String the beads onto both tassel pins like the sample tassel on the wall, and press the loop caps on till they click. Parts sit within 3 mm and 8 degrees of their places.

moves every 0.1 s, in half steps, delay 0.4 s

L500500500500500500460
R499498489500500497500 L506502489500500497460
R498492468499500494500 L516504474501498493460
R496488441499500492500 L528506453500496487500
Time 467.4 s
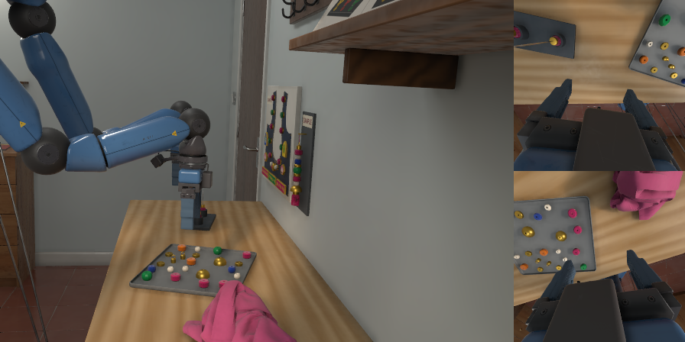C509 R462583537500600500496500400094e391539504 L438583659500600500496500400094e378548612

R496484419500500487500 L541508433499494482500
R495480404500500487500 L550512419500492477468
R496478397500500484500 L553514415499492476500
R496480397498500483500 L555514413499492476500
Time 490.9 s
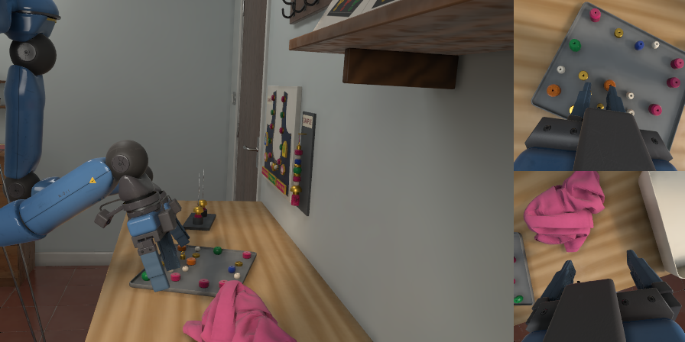C509 R460592473534594499496500400094e369574479 L453616591557582506510500400030e340577589

L501500493498502499500
hold
hold
L510512503
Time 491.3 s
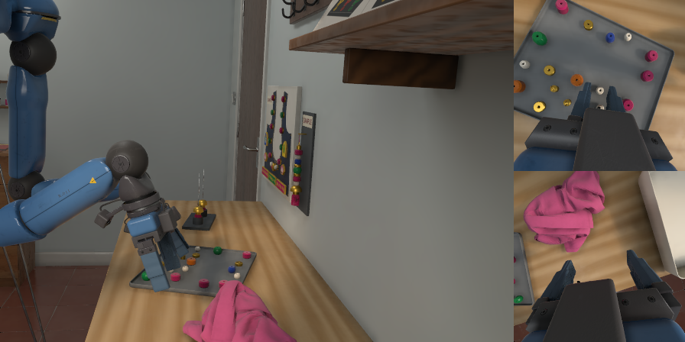C509 R460592473534594499496500400094e369574479 L454617579557582505508500400030e343578590

L517524504
L516534503
L506538502
L502532501
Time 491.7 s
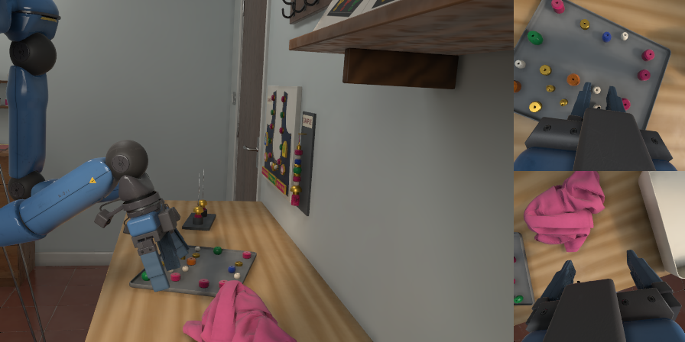C509 R460592473534594499496500400094e369574479 L455618579557582504507500400030e343578590

L500522500500500500470
L500512500
hold
hold
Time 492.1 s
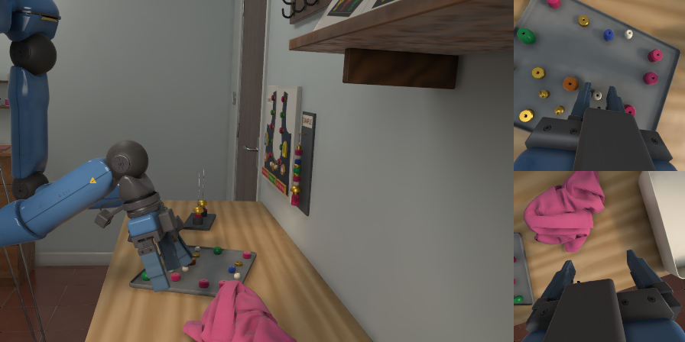C509 R460592473534594499496500400094e369574479 L457625580557582504507500400030e345578590

hold
hold
hold
hold
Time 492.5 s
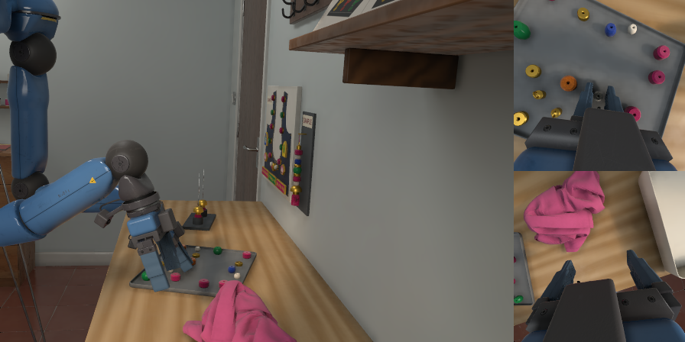C509 R460592473534594499496500400094e369574479 L457627580557582504507500400017e345578590

L498478499
L499456504
L500438526500498500500
L500430551500496500500
L497438577500496500500
L498450596500496500500
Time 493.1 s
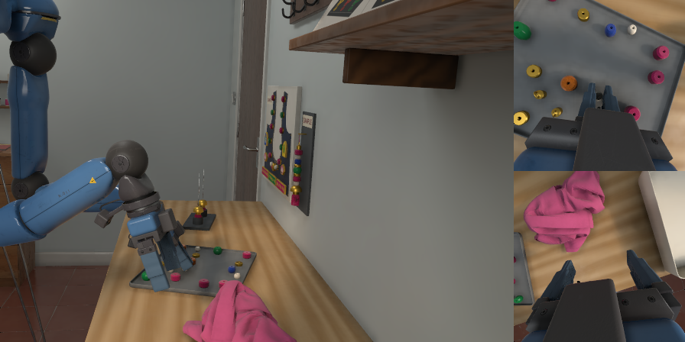C509 R460592473534594499496500400094e369574479 L457622580557582504507500400016e344578590

L497456603500494500500
L497456603502494501500
L498456604503494500500
L498456604501494498500
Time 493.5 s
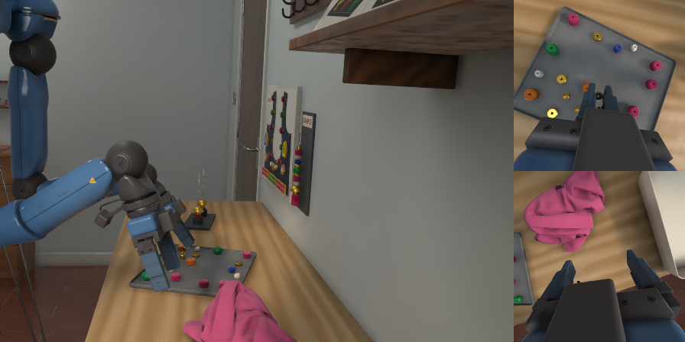C509 R460592473534594499496500400094e369574479 L457609596557582505510499400016e345578589

L497456603500494500500
L497456603502494501500
L497458603502494501500
L497458603500494500500
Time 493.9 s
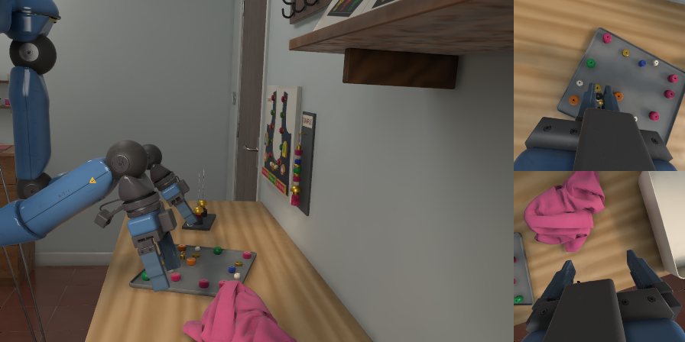C509 R460592473534594499496500400094e369574479 L456599618557582507514499401016e351578590

L498456604500494500500
L497456603
L497456603502496501500
L497456603500494500500
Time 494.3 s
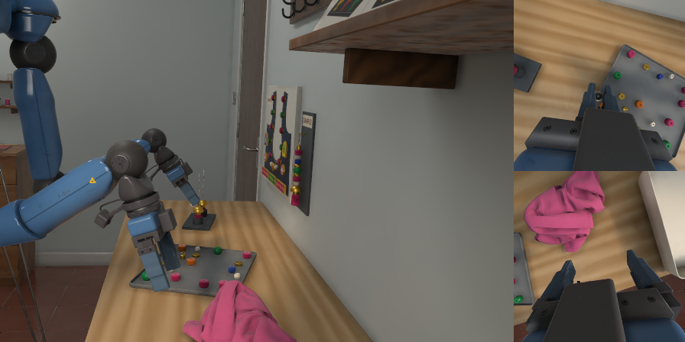C509 R460592473534594499496500400094e369574479 L455590641557582510518499402016e361577597

L497458603500494500500
L496462604500494500500
L497472603
L496484597502496501500
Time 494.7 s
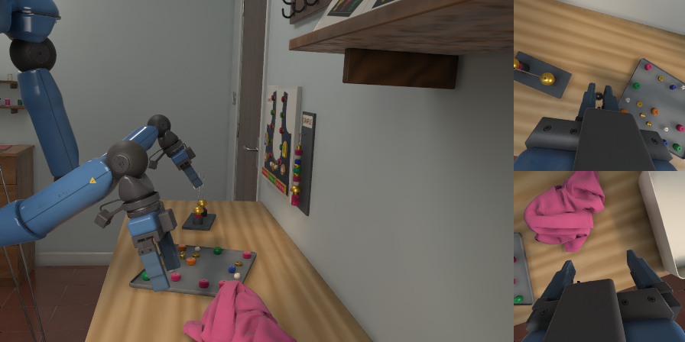C509 R460592473534594499496500400094e369574479 L455581661556582511520499402016e371572610

L498494576
L498500550
L498500524501500498500
hold
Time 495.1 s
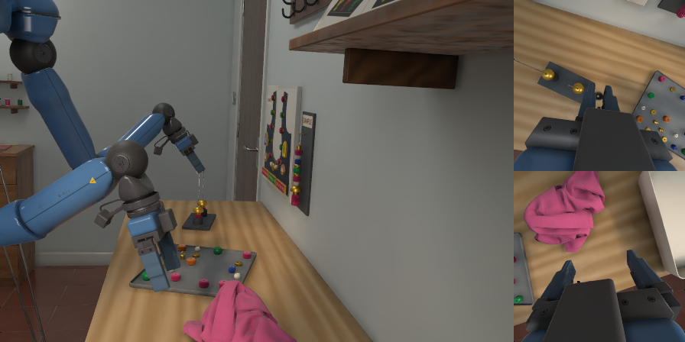C509 R460592473534594499496500400094e369574479 L454575684556582512524499403016e378565625

hold
hold
L498510499
L498522499
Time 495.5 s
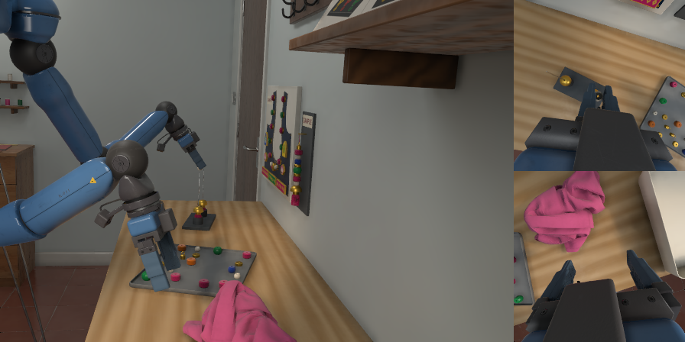C509 R460592473534594499496500400094e369574479 L454574693556582514524500403016e378563629

L500526500
L500528500
L500546500
L498566499
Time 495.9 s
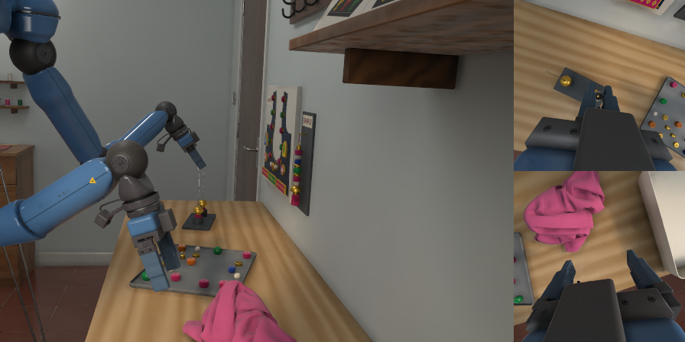C509 R460592473534594499496500400094e369574479 L454576693556582514524500403016e378564628

L498578499
L500582500
L500578500
L500568500
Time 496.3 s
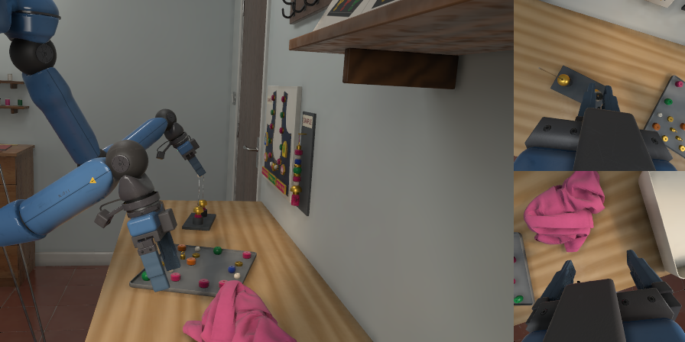C509 R460592473534594499496500400094e369574479 L454587693556582513524499403016e376566625

L498548499
L498530499500500500514
L498514499
hold
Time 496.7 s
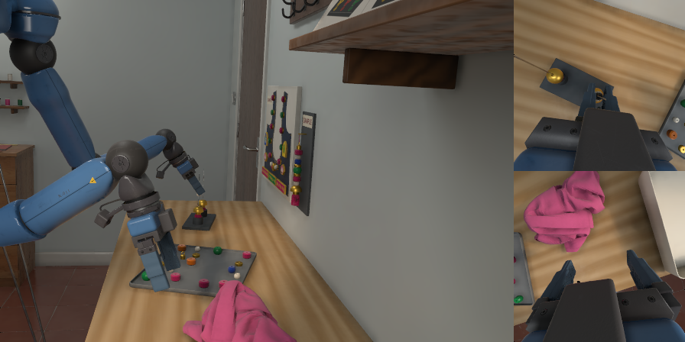C509 R460592473534594499496500400094e369574479 L454604693556582513524499403016e373568622

L500498500
hold
hold
hold
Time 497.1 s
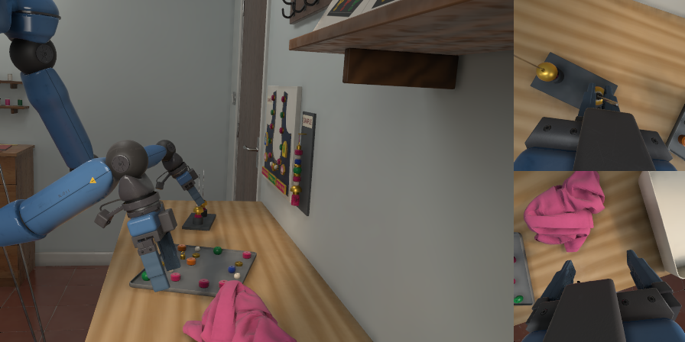C509 R460592473534594499496500400094e369574479 L454608693556582513524499403016e373568621

hold
L481496495
L459490487
L439488471
L432488453
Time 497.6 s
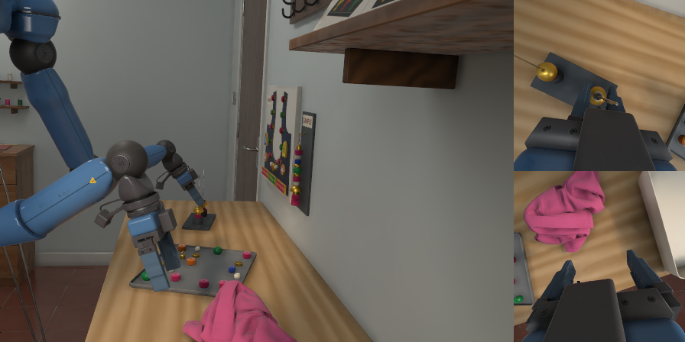C509 R460592473534594499496500400094e369574479 L454608693556582513524499403030e373568621

L454496427500502500500
L484504402500506500500
L500512392500506500500
L504512393500506500500
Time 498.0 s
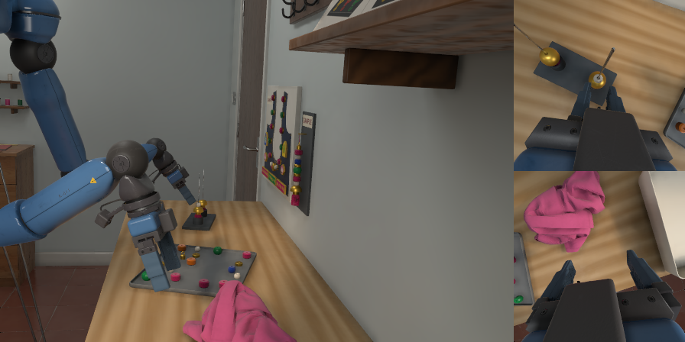C509 R460592473534594499496500400094e369574479 L441606685556582514524500403030e365573614

L507512393499506502500
L506510394500506500500
L504510393498506499500
L504512393498506499500
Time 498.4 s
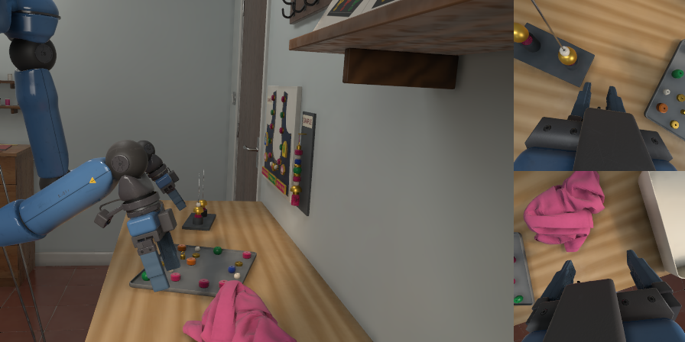C509 R460592473534594499496500400094e369574479 L440608662556582511520500402030e356577598

L504512393
L504510393500506500500
L504510393
L506512394498506499500
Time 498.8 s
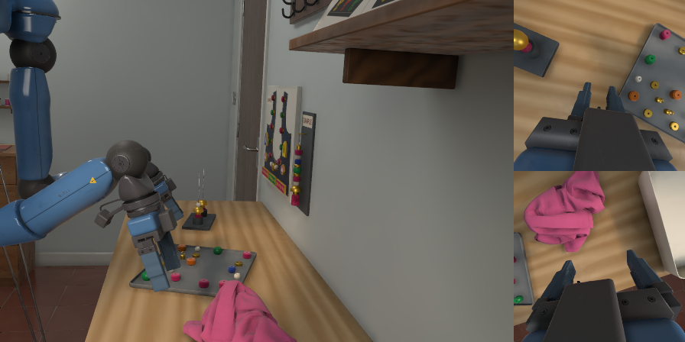C509 R460592473534594499496500400094e369574479 L441610641556582509517500401030e346578587

L506512394498506499500
L504512393499506502500
L505510391500506500500
L506510394498506499500
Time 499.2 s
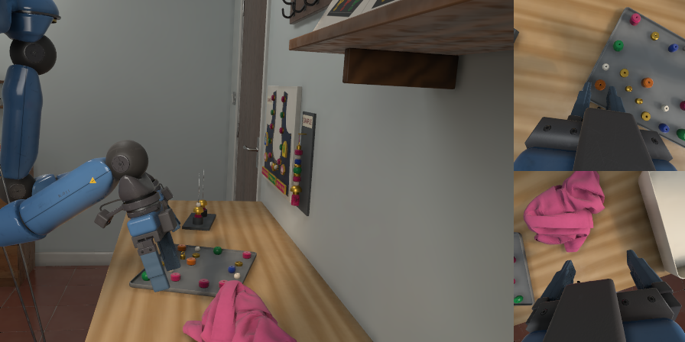C509 R460592473534594499496500400094e369574479 L443613615557582507513500401030e336577584

L505510398497506500500
L504510406497506500500
L505508427
L503504451500502500500
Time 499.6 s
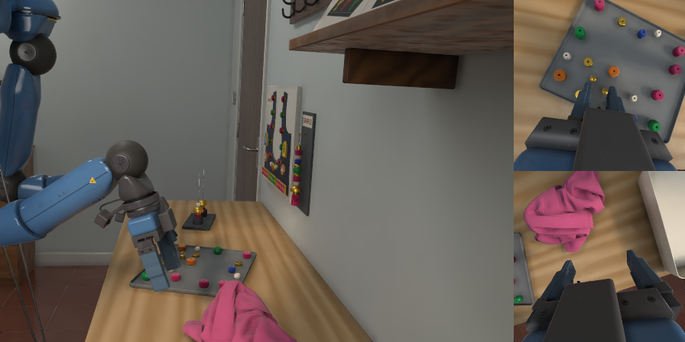C509 R460592473534594499496500400094e369574479 L443615594557582506509500400030e330576589

L502502476500502500500
hold
hold
hold
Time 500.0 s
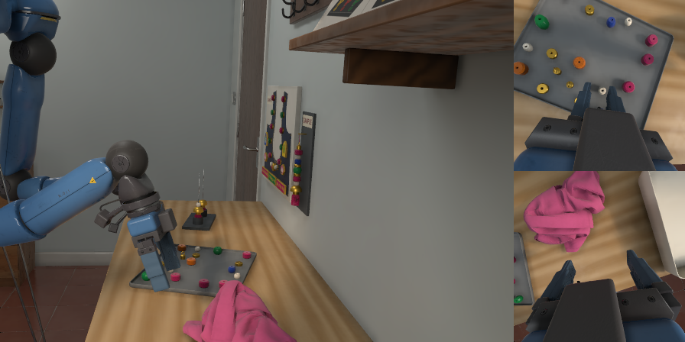C509 R460592473534594499496500400094e369574479 L444616577557582504507500400030e333576593

L510510503
L519524502
L517534501
L509538502
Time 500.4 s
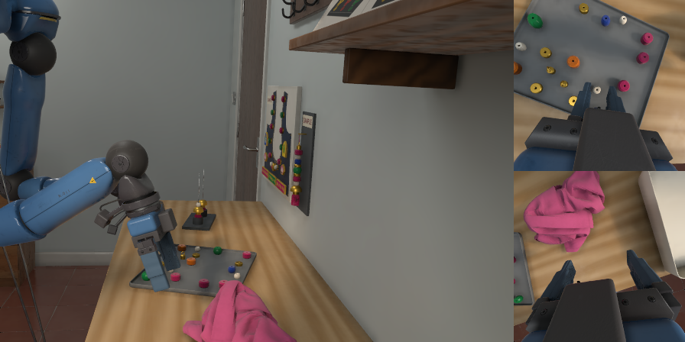C509 R460592473534594499496500400094e369574479 L444617577557582503506500400030e333576593

L502532501
L499522502500500500470
L499512502
L500504500
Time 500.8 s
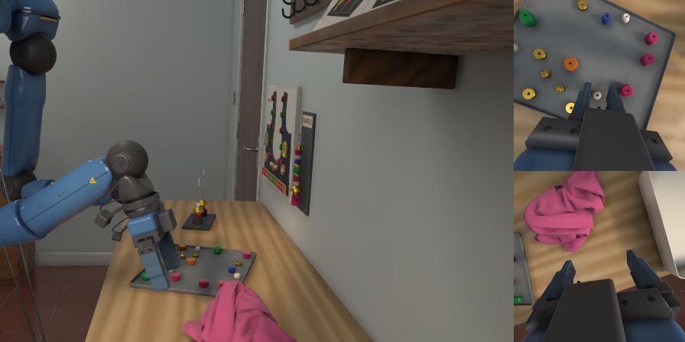C509 R460592473534594499496500400094e369574479 L447624577557582503506500400030e336577592

hold
hold
hold
hold
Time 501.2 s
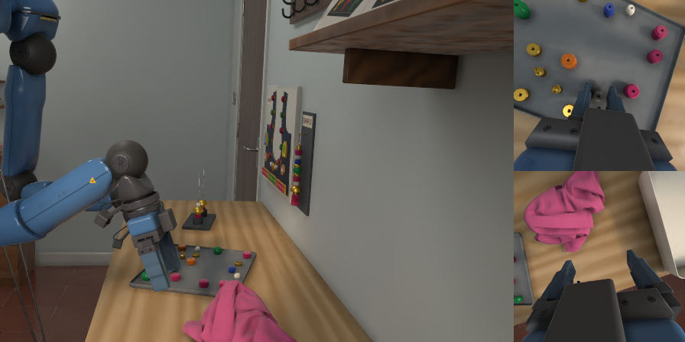C509 R460592473534594499496500400094e369574479 L447627577557582503506500400025e336577592

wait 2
L500480500
L499458504
L501440521
L502432545500498500500
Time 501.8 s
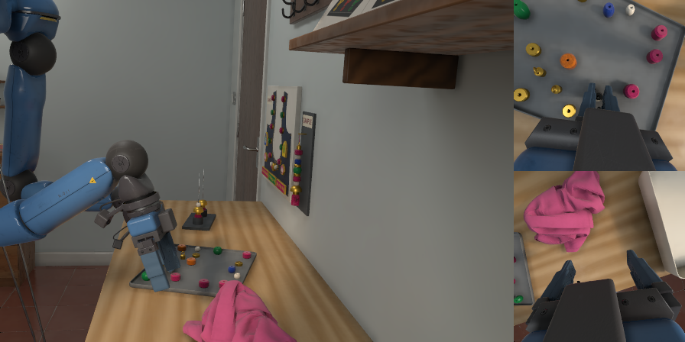C509 R460592473534594499496500400094e369574479 L447626577557582503506500400016e336577592

L505438571500496500500
L504452591500496500500
L505458599500496500500
L507458600501494498500
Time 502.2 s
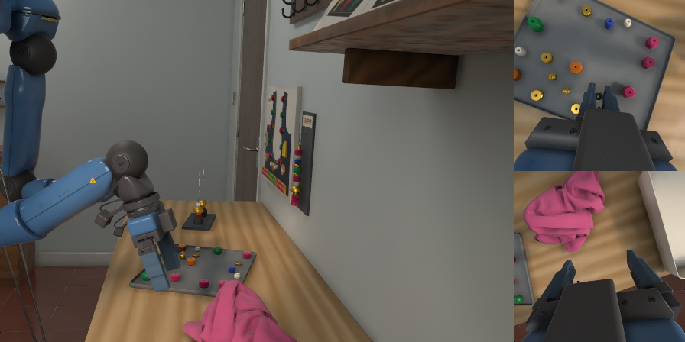C509 R460592473534594499496500400094e369574479 L448613584557582503507499400016e336577591

L508460599
L507460600502496501500
L507458600502494501500
L505458599502494501500
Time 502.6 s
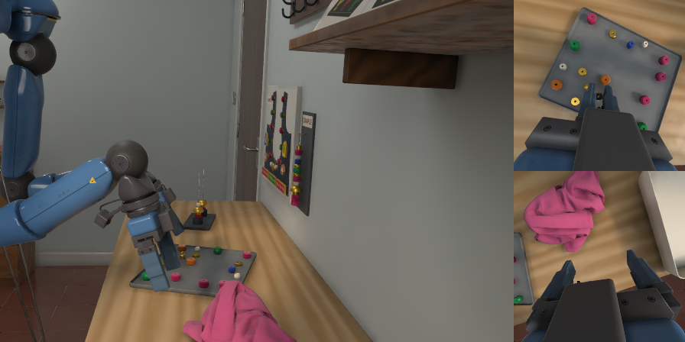C509 R460592473534594499496500400094e369574479 L449605603557582505510499400016e339577588

L505460599500494500500
L507460600
L507460600502496501500
L505458599502494501500
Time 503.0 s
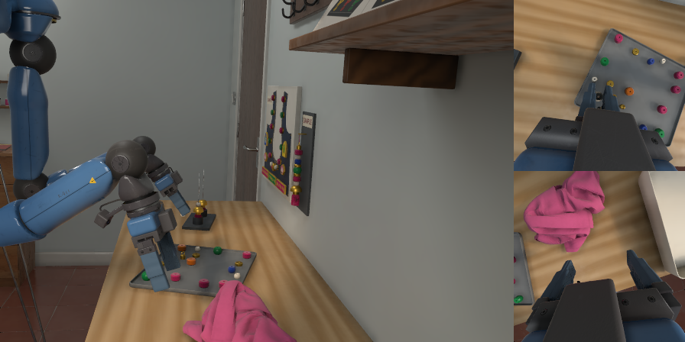C509 R460592473534594499496500400094e369574479 L450595627557582507513499401016e349578590

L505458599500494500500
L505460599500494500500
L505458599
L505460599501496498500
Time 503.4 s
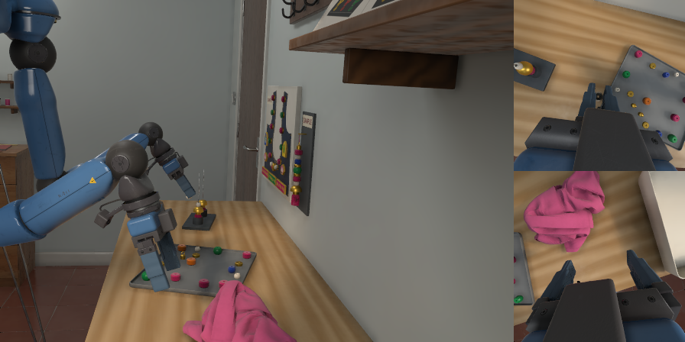C509 R460592473534594499496500400094e369574479 L451587647556582509516499401016e362576599

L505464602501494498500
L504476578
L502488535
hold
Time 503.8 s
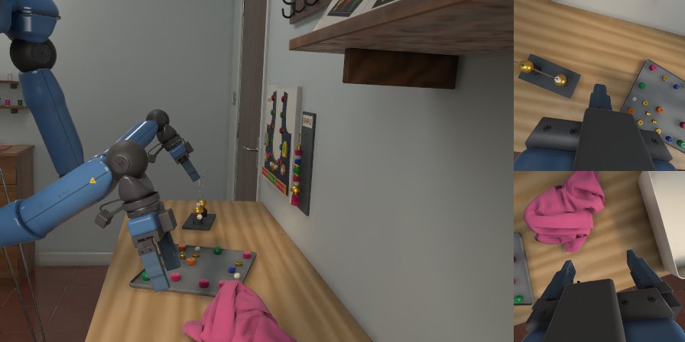C509 R460592473534594499496500400094e369574479 L453577672557582511520499402000e372571613

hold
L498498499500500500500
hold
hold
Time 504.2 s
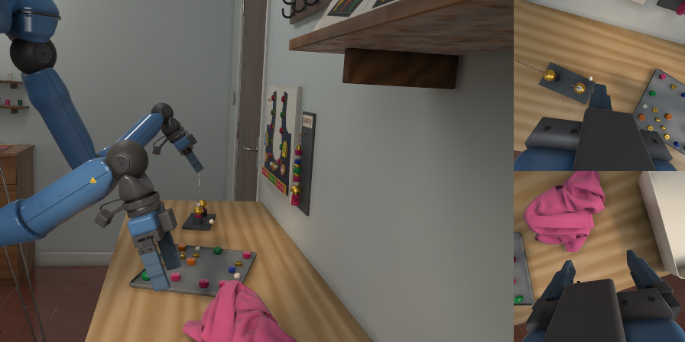C509 R460592473534594499496500400094e369574479 L453575679556582511521499402000e375568620

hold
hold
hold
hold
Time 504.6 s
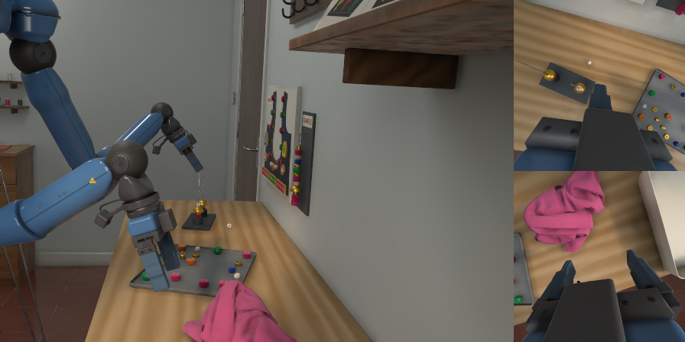C509 R460592473534594499496500400094e369574479 L453575679556582511521499402000e375568620

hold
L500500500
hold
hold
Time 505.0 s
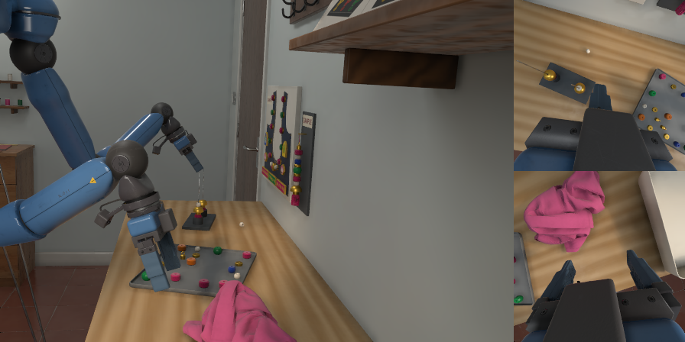C509 R460592473534594499496500400094e369574479 L453575679556582511521499402000e375568620

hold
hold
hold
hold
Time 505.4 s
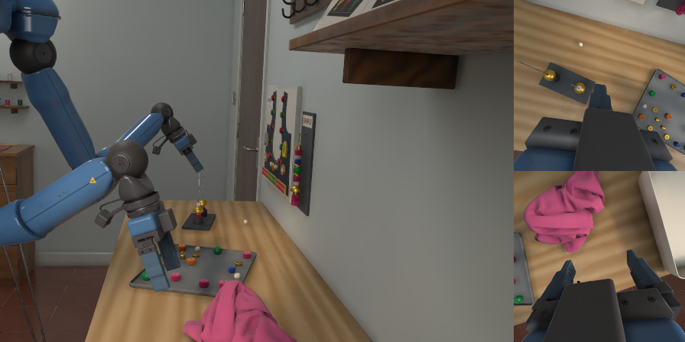C509 R460592473534594499496500400094e369574479 L453575679556582511521499402000e375568620

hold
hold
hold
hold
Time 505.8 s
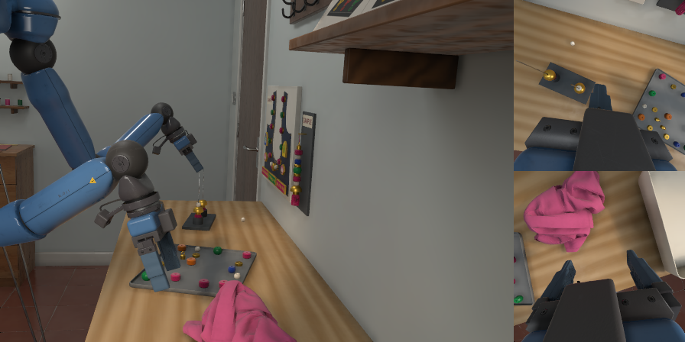C509 R460592473534594499496500400094e369574479 L453575679556582511521499402000e375568620

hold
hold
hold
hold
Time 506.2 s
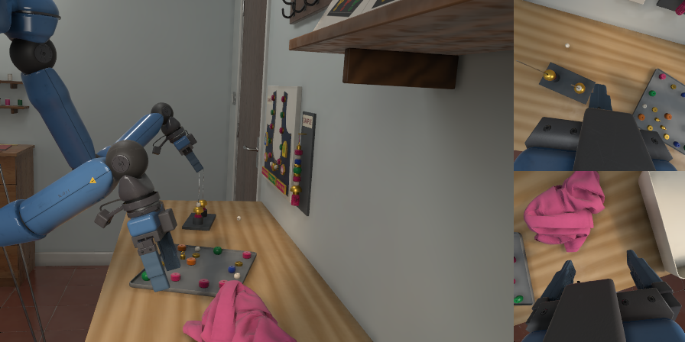C509 R460592473534594499496500400094e369574479 L453575679556582511521499402000e375568620

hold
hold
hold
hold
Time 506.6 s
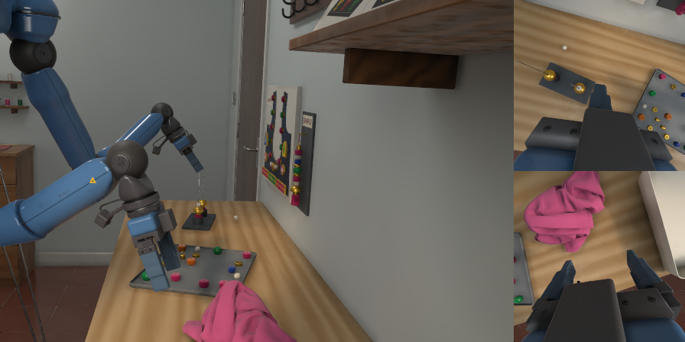C509 R460592473534594499496500400094e369574479 L453575679556582511521499402000e375568620

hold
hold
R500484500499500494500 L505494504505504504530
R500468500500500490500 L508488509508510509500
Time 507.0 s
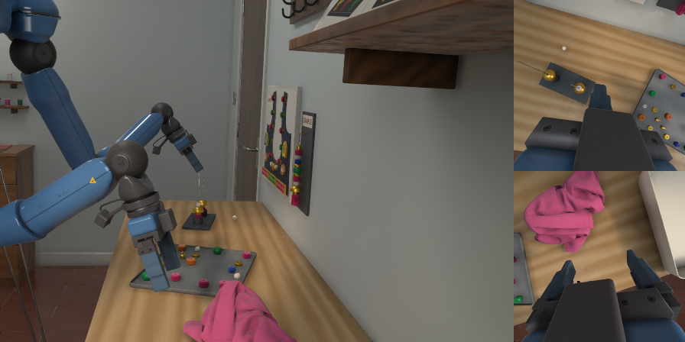C509 R460592473534594499496500400094e369574479 L453575679556582511521499402000e375568620

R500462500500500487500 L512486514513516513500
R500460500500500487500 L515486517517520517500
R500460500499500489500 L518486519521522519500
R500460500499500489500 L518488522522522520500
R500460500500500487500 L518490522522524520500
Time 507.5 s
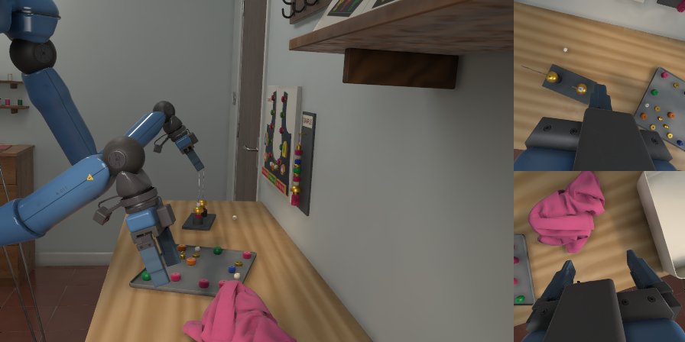C509 R460588473539592499496500400094e368575479 L454573680553584512516504401000e379566623

R500460500500500487500 L518490522522524520500
R500460500498500486500 L515492523519522521500
R500460500498500486500 L516492521519522521500
R498460499500500487500 L516494521522524520500
